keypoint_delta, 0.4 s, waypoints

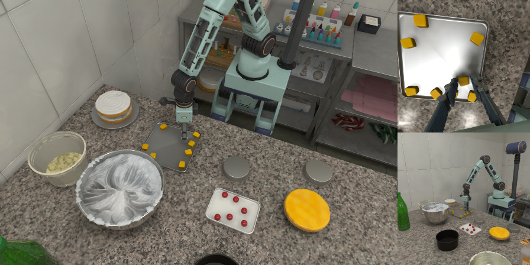R -29 884 745, 0 100 1, -3 -1 100, 36. Base. Camera 1784, 3 76 65, 100 -3 0

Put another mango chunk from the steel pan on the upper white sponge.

R500499501500500512501501484 B500500500
